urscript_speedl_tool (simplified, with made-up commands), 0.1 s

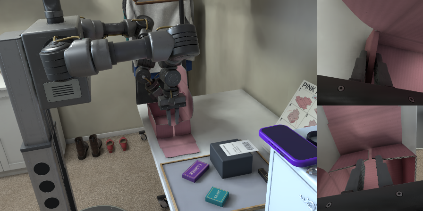R 16 596 1135, 0 100 0, -98 0 -21, 21. L 4 619 1364, 55 83 2, 17 -9 -98, 15. Base. Camera 1491, -3 41 91, 100 8 0

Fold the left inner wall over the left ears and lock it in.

right: speedl(in_tool([0.000, 0.000, 0.000, 0.00, 0.00, 0.00]), a=5)
right: rq_move(198)
left: speedl(in_tool([-0.005, 0.005, 0.009, 0.36, 0.03, 0.14]), a=5)
left: rq_move(254)
set_base([0.000, 0.000, 0.00])
